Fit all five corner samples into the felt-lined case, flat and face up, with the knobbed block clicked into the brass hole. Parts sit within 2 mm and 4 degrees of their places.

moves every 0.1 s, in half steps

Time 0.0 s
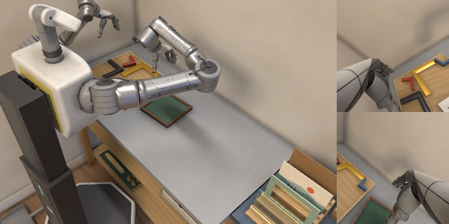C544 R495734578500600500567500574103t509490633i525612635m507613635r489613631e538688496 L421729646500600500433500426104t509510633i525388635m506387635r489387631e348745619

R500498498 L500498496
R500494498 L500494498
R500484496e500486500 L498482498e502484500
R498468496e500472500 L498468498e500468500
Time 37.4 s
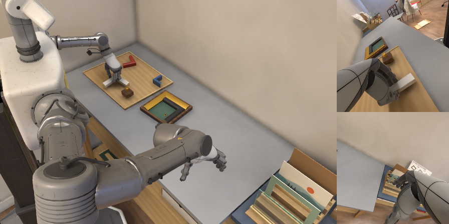C544 R527704399500600500591500541103t509490633i525612635m506613635r489613631e458619323 L424785615490599509425486565019t515469634i526434635m506433635r489457566e340711586

L522430482t502479493r500499497
L543428466t502479494r500499497
L563438452t502479494r500499497
L574452445498502498500t502479494
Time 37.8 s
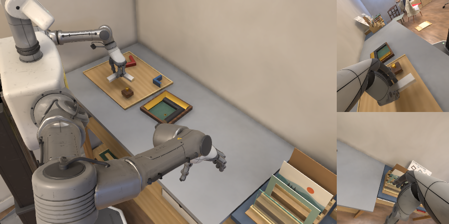C544 R527704399500600500591500541103t509490633i525612635m506613635r489613631e458619323 L434771607490599510425486565019t515469634i526434635m507433635r489455561e342707589

L580466439t502479494r500499499
L582476435t502479493r500498499
L582484435498502498500t502479493
L584488436t502479493
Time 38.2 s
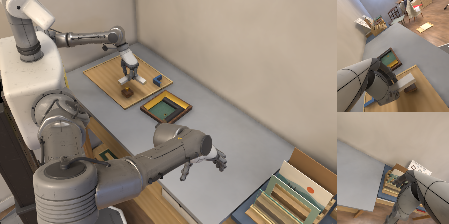C544 R527704399500600500591500541103t509490633i525612635m506613635r489613631e458619323 L452766595490599509426487566019t515468634i526434635m507433635r489453560e354711591

L584494436t502479494e575540491
L584498436498500498500t502479494
L582506435496500496500t502479494
L582510435t502479494
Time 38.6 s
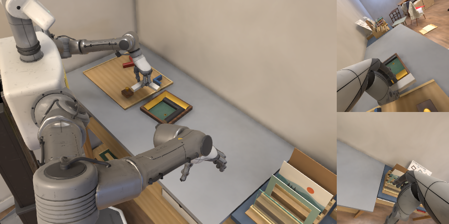C544 R527704399500600500591500541103t509490633i525612635m506613635r489613631e458619323 L468767583491599508426488566019t515469634i526434635m507433635r489453560e369719589

L580518435498502496500t502479493
L578526439t502479493
L569536446t502479493
L556542457t501479494
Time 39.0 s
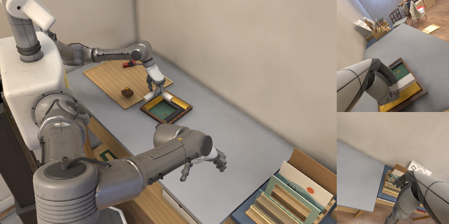C544 R527704399500600500591500541103t509490633i525612635m506613635r489613631e458619323 L487773570492599507426490567019t515468634i526434635m507433635r489453560e385726584

L535544471t501479494
L515540485t501479494
L505530494t501479494
L498518500t501479493
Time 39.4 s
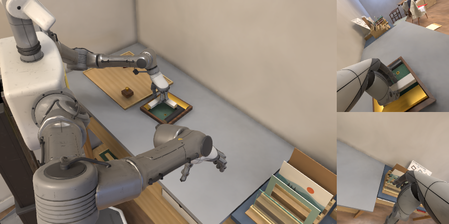C544 R527704399500600500591500541103t509490633i525612635m506613635r489613631e458619323 L491781567493599507426490567019t515469634i526434635m507433635r489453560e391729580

L496508502t501479493
L498504502t501479493
Lt501479494
L498498500t501479494
Lt501479494
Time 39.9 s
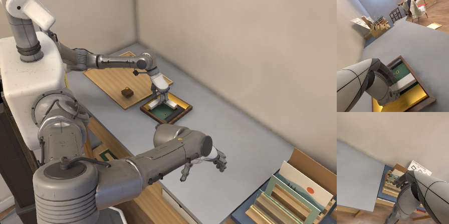C544 R527704399500600500591500541103t509490633i525612635m506613635r489613631e458619323 L491782567493600507426490567019t515469634i526434635m507433635r489453560e390730579

Lt501479493
Lt501479493
Lt501479493
Lt501479494i497513496
L496500500t501479494
Lt501479494
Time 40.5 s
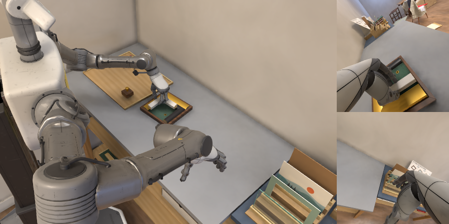C544 R527704399500600500591500541103t509490633i525612635m506613635r489613631e458619323 L490782567493600507426490567019t515469634i526434636m507433635r489453560e390730579

Lt501479494
Lt501479493
Lt501479493
L498498502496500500500t501479493
L500500504494500501500t501479493
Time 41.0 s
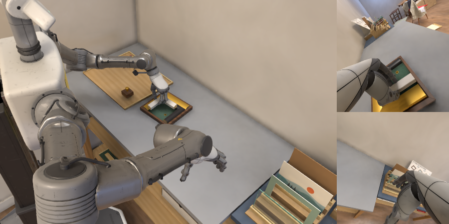C544 R527704399500600500591500541103t509490633i525612635m506613635r489613631e458619323 L490782567493600505426491567019t515469634i526434636m507433635r489453560e390730579

L502504504492500503500t501479494
L500508504492500503500t501479494
L500510502t501479493
L498512502t501479493
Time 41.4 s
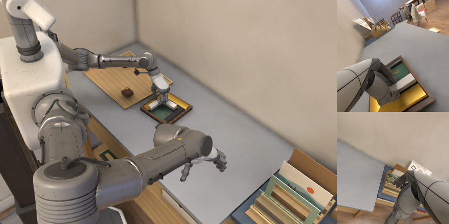C544 R527704399500600500591500541103t509490633i525612635m506613635r489613631e458619323 L491784567491600501426493567019t515469634i526434636m507433635r489453560e392730579

L498512500500500500500t501479493
L496512502t501479493
L498510500t501479493
L498510500t501479493
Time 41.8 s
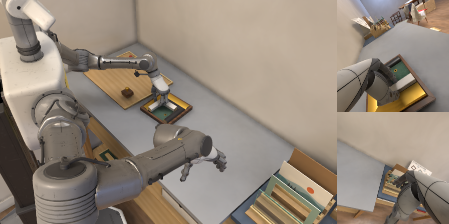C544 R527704399500600500591500541103t509490633i525612635m506613635r489613631e458619323 L491787567491600501426493567019t515469634i526434636m507433635r489453560e392730578

L498508502t501479493
L498504504t501479494
L498502500502500500500t501479494
L498502498510500501500t500479494
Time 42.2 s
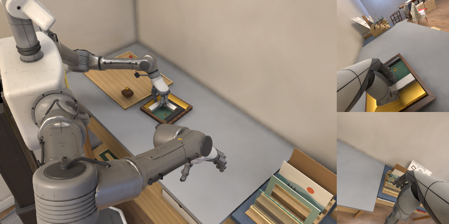C544 R527704399500600500591500541103t509490633i525612635m506613635r489613631e458619323 L491788568491600501426492567019t515469634i526434636m507433635r489453560e392731578

L498502496510500499500t500479493m499509496
L498502498506500499500t500479493
Lt500479493
Lt500479493
Lt500479494
Lt500489497i499507498m500505498
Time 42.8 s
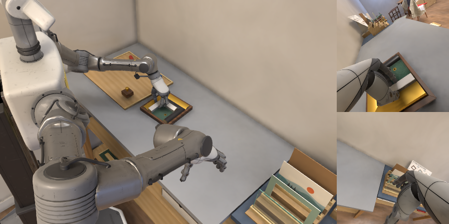C544 R527704399500600500591500541103t509490633i525612635m506613635r489613631e458619323 L491788567491599507427489567019t515469634i526434636m506433635r489453560e392731578

Lt500500501i500501500m500501500
Lt500501500i500499500m500499500
hold
Lt500501499i500499499m500499499
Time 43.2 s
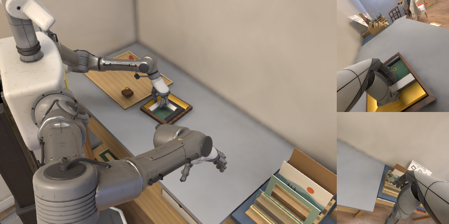C544 R527704399500600500591500541103t509490633i525612635m506613635r489613631e458619323 L491788567491599507426489567023t515470634i526432636m506431635r489453560e392731578

Lt500501500i500499500m500499500
Lt499505500i500495500m500495500
Lt499507500i500493500m500494500r500502505
Lt499508501i500495500r500503507
Lr500503507
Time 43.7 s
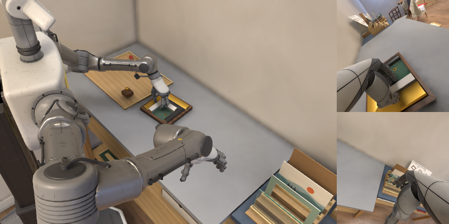C544 R527704399500600500591500541103t509490633i525612635m506613635r489613631e458619323 L491788567491599507426489567032t515473633i526425636m506426635r489455564e392731578

L496492502t499506501r500501506
L496478502
L493460511498496500500t500501500r500500503
L487446527498492498500t501496500e489488515
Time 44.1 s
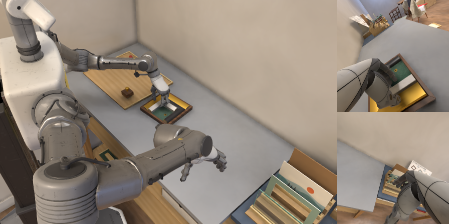C544 R527704399500600500591500541103t509490633i525612635m506613635r489613631e458619323 L490784568491599506426489566038t514479634i526425636m506425635r489456571e391730579

L477446552498484498500t501495500
L467456577498476496500
L459468597496470496500
L454476604496468496500
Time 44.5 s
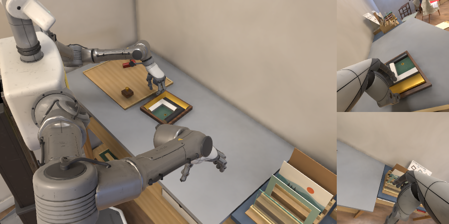C544 R527704399500600500591500542103t509490633i525612635m506613635r489613631e458619323 L486776580492600504418491556033t515474634i526425636m506425635r489456571e382726584

L454484606498466496500
L456488606499466494500
L456490604499466494500
L454490604501466494500
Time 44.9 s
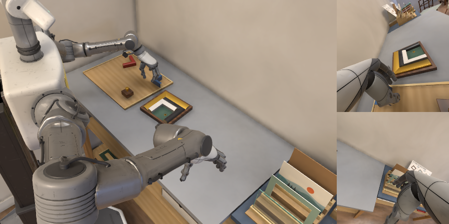C544 R527704399500600500591500541103t509490633i525612635m506613635r489613631e458619323 L475772604496600500405496532033t515474634i526425636m506425635r489456571e372722587

L454494602501468494500
L454496604501468494500e478494502
L454500604500466496500
L456502604503466494500
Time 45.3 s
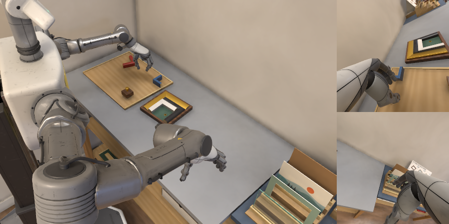C544 R527704399500600500591500541103t509490633i525612635m506613635r489613631e458619323 L466771626500600499400500508033t515474634i526425636m506425635r489456571e366721587

L456504604503466494500
L454506602503466494500
L454508602503466494500
L456512602505466494500
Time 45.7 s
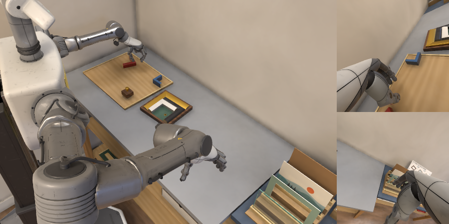C544 R527704399500600500591500541103t509490633i525612635m506613635r489613631e458619323 L458773645504600499401504487033t515474634i526425636m506425635r489456571e364719588

L459516595504468496500
L464522585504472496500
L472526566504478496500
L482530542504486498500
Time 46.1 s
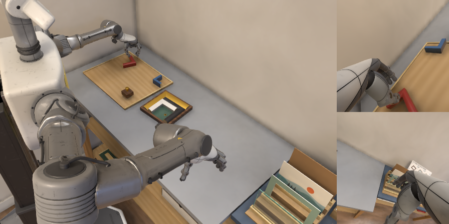C544 R527704399500600500591500541103t509490633i525612635m506613635r489613631e458619323 L449778666508600502407508464033t515474634i526425636m506425635r489456571e368718589

L490528521504492500500
L497518506502496500500
L498508500
hold
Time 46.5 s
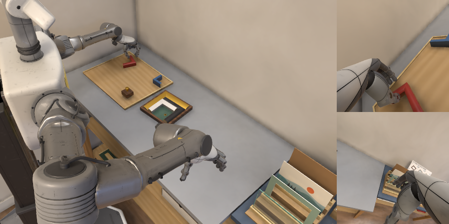C544 R527704399500600500591500541103t509490633i525612635m506613635r489613631e458619323 L448782669508600503408509461033t515474634i526425636m506425635r489456571e371719589

hold
hold
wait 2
L500498496
hold
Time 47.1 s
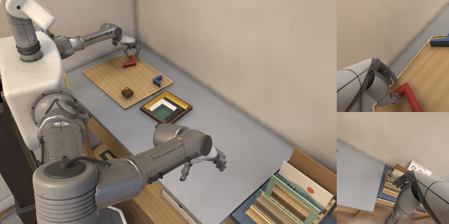C544 R527704399500600500591500541103t509490633i525612635m506613635r489613631e458619323 L448782669508600503408509461033t515474634i526425636m506425635r489456571e371719589

hold
hold
L500510496
L502522496
L502528496
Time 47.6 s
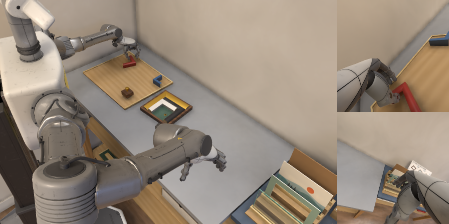C544 R527704399500600500591500541103t509490633i525612635m506613635r489613631e458619323 L449785669508600503408508461033t515474634i526425636m506425635r489456571e372720589

L500526498
L500518498
L498510498
L498504498
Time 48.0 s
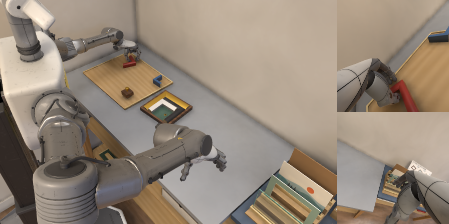C544 R527704399500600500591500541103t509490633i525612635m506613635r489613631e458619323 L449789669508600503408509461033t515474634i526425636m506425635r489456571e375721588

hold
hold
hold
Lt501496500i500505500m500503500
Lt501495500i500507500m500505500
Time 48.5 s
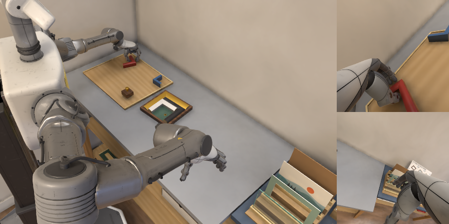C544 R527704399500600500591500541103t509490633i525612635m506613635r489613631e458619323 L449789668508600503408509461028t515472634i526428636m506427635r489456571e375721588

Lt501495500i500507499
Lt501495500i500507499m501505500
Lt501496500i500506500m501505500
Lt500498500i500502500m500505500
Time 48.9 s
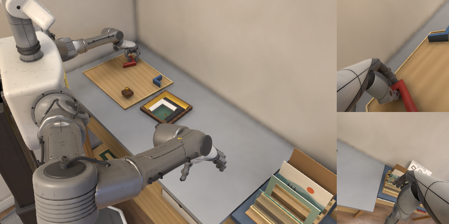C544 R527704399500600500591500541103t509490633i525612635m506613635r489613631e458619323 L449789668508600503408509461018t516468635i526434636m507433635r489456571e375721588

Lt500501500i499499500m500505500
Lt500497499i499503499m500501499
Lt501488497i499507498m500503498r500500499
Lt502480494i499511497m499506497r500500497
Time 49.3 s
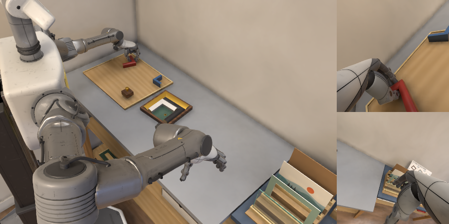C544 R527704399500600500591500541103t509490633i525612635m506613635r489613631e458619323 L449789668508600503408509461017t516467634i526435636m507434635r489456571e375721588

Lt502476492i498512496m499510496
Lt502478492r500500497
L498490498t502478493r500500497
L498480498t502478493i498512496r500500497
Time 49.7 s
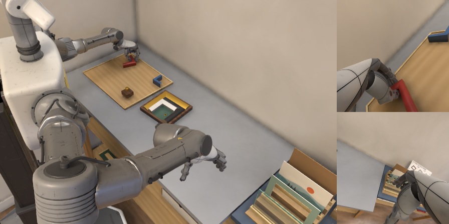C544 R527704399500600500591500541103t509490633i525612635m506613635r489613631e458619323 L449789668508600503408509461015t516466634i526435636m507435635r489456567e374721588

L499464494500504500500t502478493r500500497
L503450484500510500500t502478493r500499497
L512442463500526500500t502478493r500499497
L521448432500544500500t502478493r500499497
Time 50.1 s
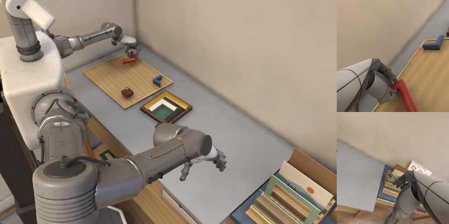C544 R527704399500600500591500541103t509490633i525612635m506613635r489613631e458619323 L451779663508600503404508473015t516466634i526436636m507435635r489455563e369719589

L527456408498558500500t502478492r500499498
L529466400498566500500t502478492r500499498
L532474399498568500500t502478492r500499499
L534480399498568500500t502478493r500499499
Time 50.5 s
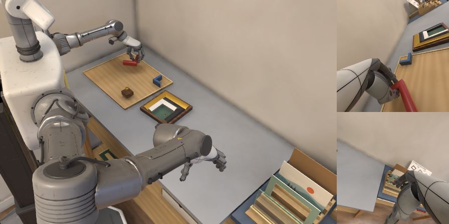C544 R527704399500600500591500541103t509490633i525612635m506613635r489613631e458619323 L457773643508600500402508518015t516466634i526435636m507435635r489454560e366716590

L534484399496568500500t502478493
L534486399496568502500t502478493
L534488397498568502500t502478493
L532490397498566500500t502478492
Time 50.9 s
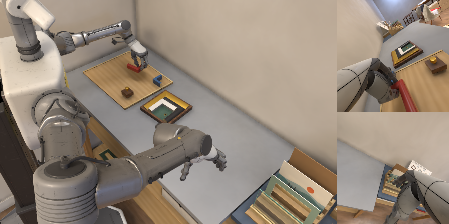C544 R527704399500600500591500541103t509490633i525612635m506613635r489613631e458619323 L465771622506600496422507562015t516466634i526436636m507435635r489454560e372715592

L532492397498566500500t502478492
L534494397498568500500t502478492
L534496397498568502500t502478492
L534496397498568502500t501479492i497513495
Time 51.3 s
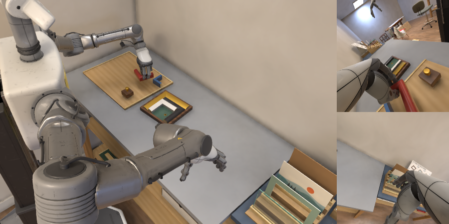C544 R527704399500600500591500541103t509490633i525612635m506613635r489613631e458619323 L472770601503600494459507591015t516466634i526435636m507435635r489454560e383716591

L534498397498568502500t501479492
L534500399500566500500t501478492
L534502397500566500500t501478493i498512496
L534502395500568500500t501478493m500508497e588496480
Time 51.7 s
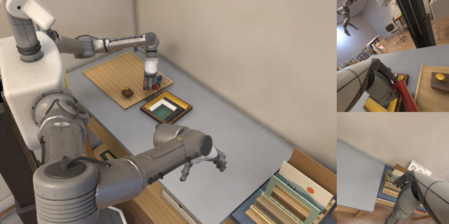C544 R527704399500600500591500541103t509490633i525612635m506613635r489613631e458619323 L478771583501600493499507600015t516466634i525436635m507435635r489454560e398718588

L534504397500568500500t501478493e591474491
L532508399500566502500t501478493e594468487
L531514404498562502500t501478493e594468479
L529518410498558500500t501478493m499509496e591468474
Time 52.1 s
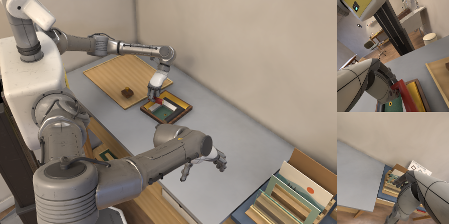C544 R527704399500600500591500541103t509490633i525612635m506613635r489613631e458619323 L485773562497600494545507589015t516466634i525436636m507435635r489454560e416712585

L521520428500546500500t501478493e577478471
L513522447500534500500t501478493e555496467
L507524471500520500500t501478492e535506471
L501518488t501478492
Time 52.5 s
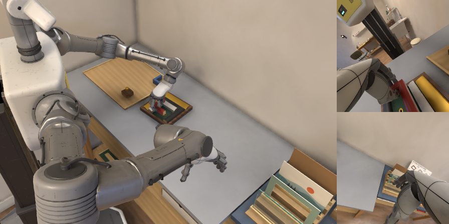C544 R527704399500600500591500541103t509490633i525612635m506613635r489613631e458619323 L489778550495600495567507574015t516466634i525436636m507435635r489454560e428710580

L498512498500502498500t501478492
L498506502t501479492
Lt501479492
Lt501479492
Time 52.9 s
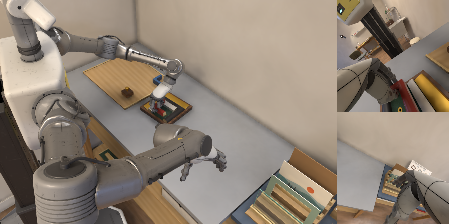C544 R527704399500600500591500541103t509490633i525612635m506613635r489613631e458619323 L489780550496600495568507573015t516466634i525436636m507435635r489454560e429711579

Lt501478493
Lt501478493
Lt500479493
Lt500478493
L496500502t500478493
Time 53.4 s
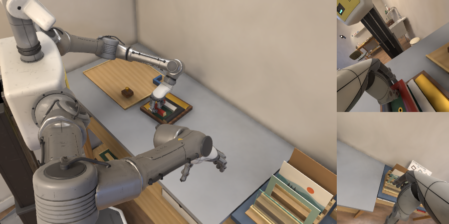C544 R527704399500600500591500541103t509490633i525612635m506613635r489613631e458619323 L489780550496600495568506573015t516466634i525436636m507435635r489454560e429711579

L494500503t500478493
Lt500478492m500508496
Lt500478492
Lt500478493
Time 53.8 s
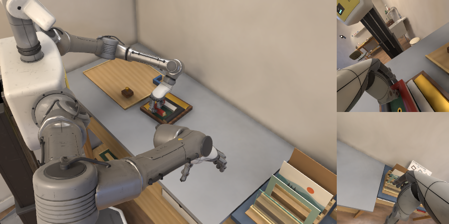C544 R527704399500600500591500541103t509490633i525612635m506613635r489613631e458619323 L489780550496600495568506573015t516466634i525436636m507435635r489454560e428711579

Lt500479493
Lt500479493
L498506500498498502500t500479493m499508497
L498514500498498504500t500479493
L498516500t500479493
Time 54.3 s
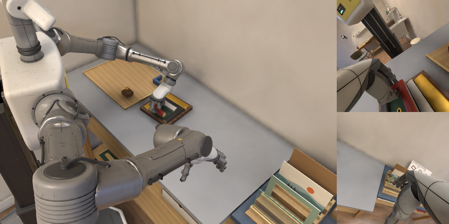C544 R527704399500600500591500541103t509490633i525612635m506613635r489613631e458619323 L489782550494600494567508574015t516466634i525436636m507435635r489454560e429712578

L498514502t500479493
L498514502t500479493
L496514500t500479493
L496514500t500479493
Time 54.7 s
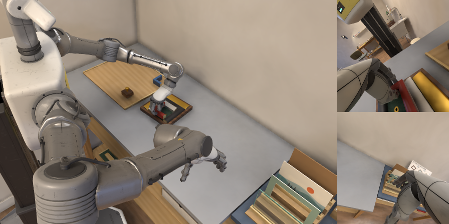C544 R527704399500600500591500541103t509490633i525612635m506613635r489613631e458619323 L489785550494600494567509574015t516466634i525436636m507435635r489454560e430713577

L496514502t500479493
L498510502t500479493
Lt500479493
L498500500t500479493
